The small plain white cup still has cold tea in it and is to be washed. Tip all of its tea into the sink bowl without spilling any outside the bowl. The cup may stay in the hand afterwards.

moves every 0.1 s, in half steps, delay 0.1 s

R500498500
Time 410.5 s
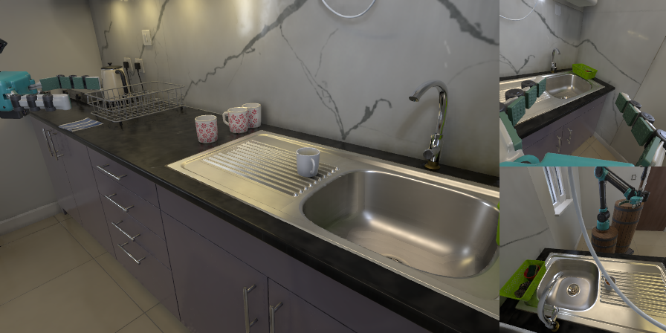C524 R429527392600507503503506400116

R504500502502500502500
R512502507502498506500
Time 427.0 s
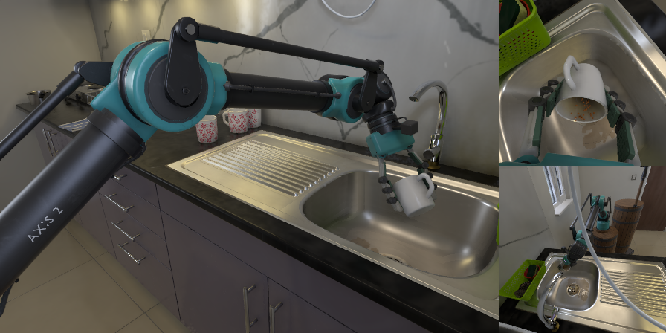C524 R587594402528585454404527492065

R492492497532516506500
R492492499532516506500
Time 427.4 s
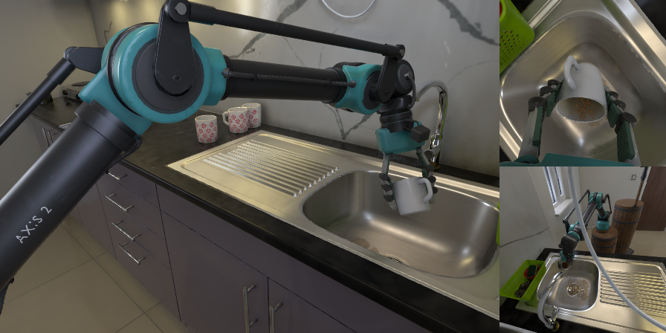C524 R585593402518595474403521510065

R490490503534516502500
R490490503534516502500
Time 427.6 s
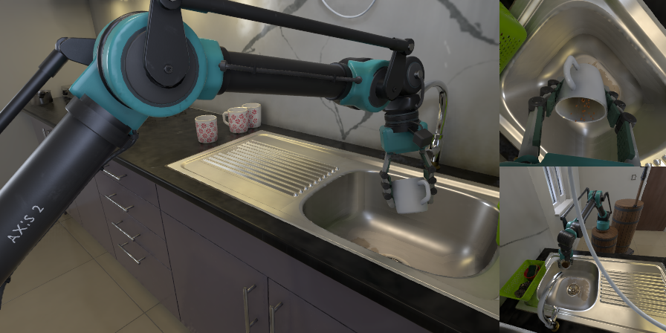C524 R585593402515598485403518518065

R492490502532516502500
R494492504532516500500
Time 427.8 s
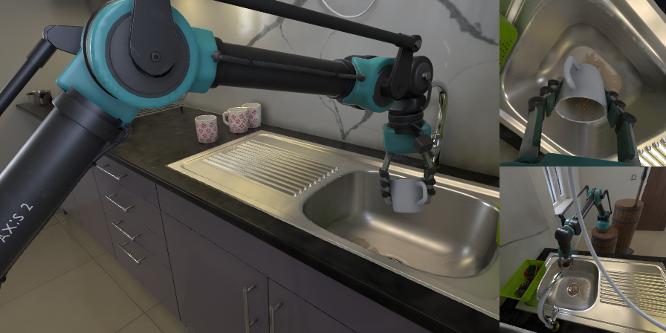C524 R584592403514599497405514527065

R492496504534514498500
R492496506534514498500
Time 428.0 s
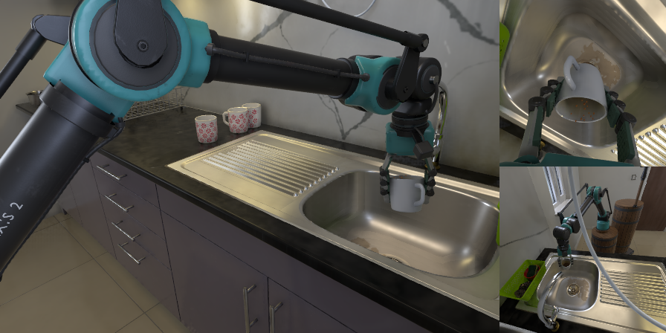C524 R583592404513599508406510534065

R494496504530514496500
R494498504526514496500
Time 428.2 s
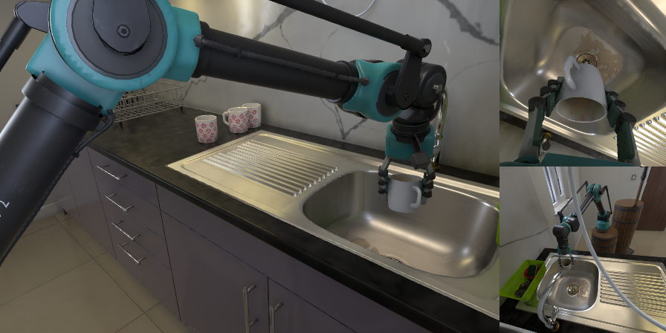C524 R583592405515597520409505540065

R496498504520510497500
R498498502512506499500
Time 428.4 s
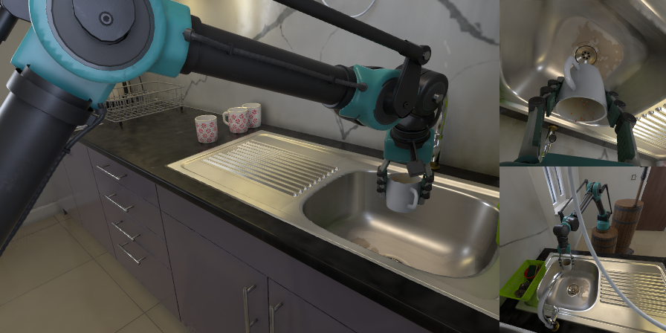C524 R582592405517594529411502545065

R498498500506502500500
hold
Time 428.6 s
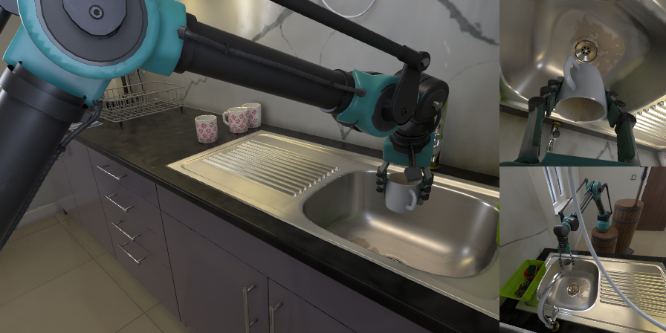C524 R582592406518593533412500548065

hold
hold
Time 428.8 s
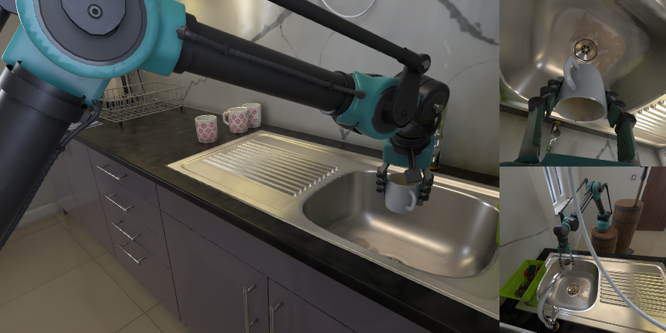C524 R582592406518592534412500548065

hold
hold
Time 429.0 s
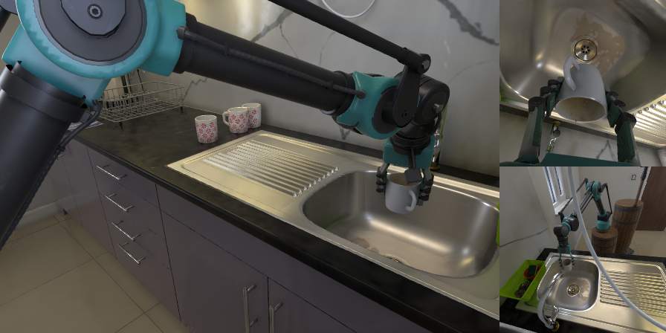C524 R582592406518592534412500548065

R498496500
hold
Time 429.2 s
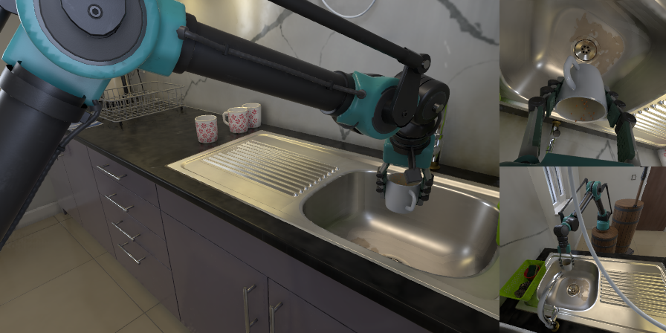C524 R582592406518592534412500548065

R498496500
hold
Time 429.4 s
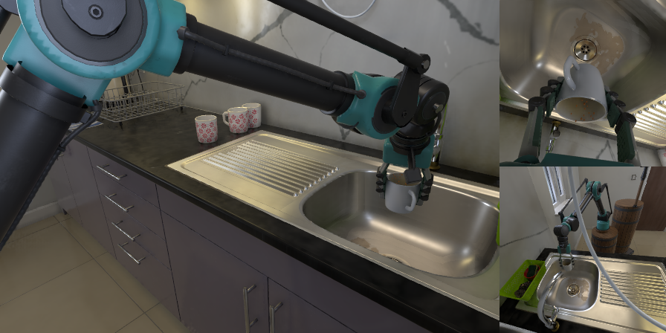C524 R582593406518592534412500548065

hold
hold
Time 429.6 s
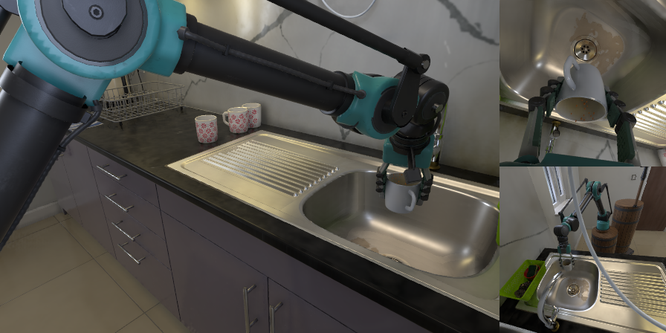C524 R582593406518592534412500548065

hold
hold
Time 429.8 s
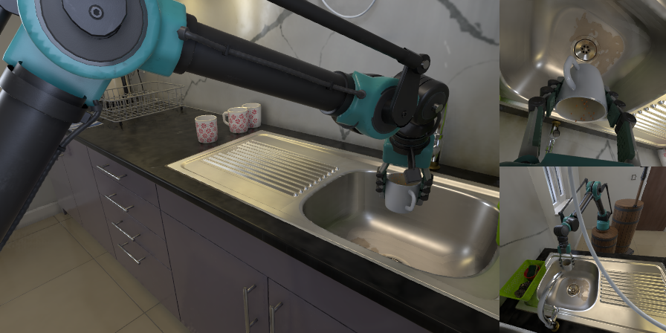C524 R582593406518592534412500548065

hold
hold
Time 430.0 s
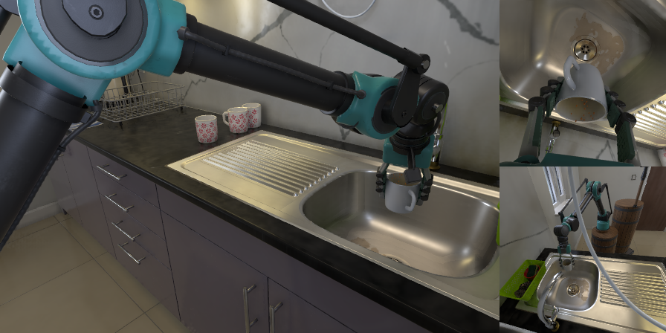C524 R582593406518592534412500548065

hold
hold
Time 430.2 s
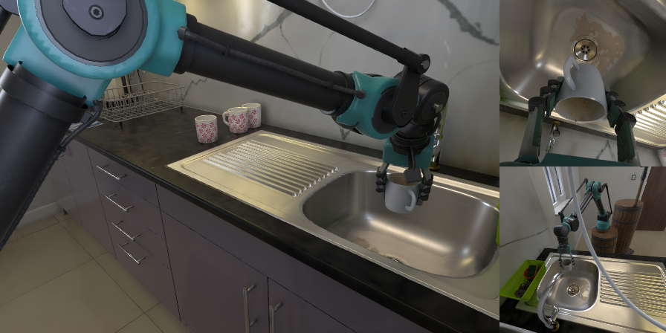C524 R582593406518592534412500548065

hold
hold
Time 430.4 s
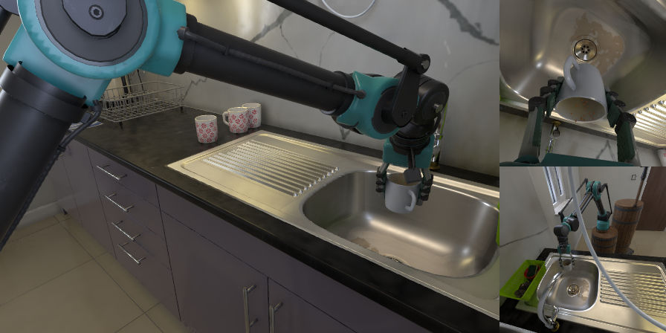C524 R582593406518592534412500548065

hold
hold
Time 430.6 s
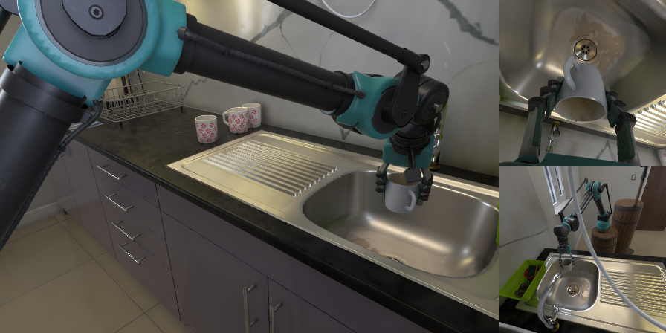C524 R582593406518592534412500548065

hold
hold
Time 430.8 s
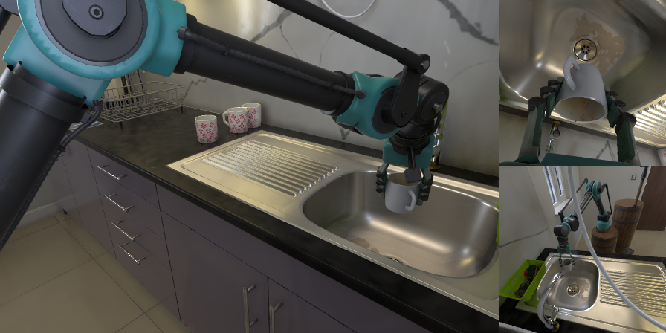C524 R582593406518592534412500548065

done
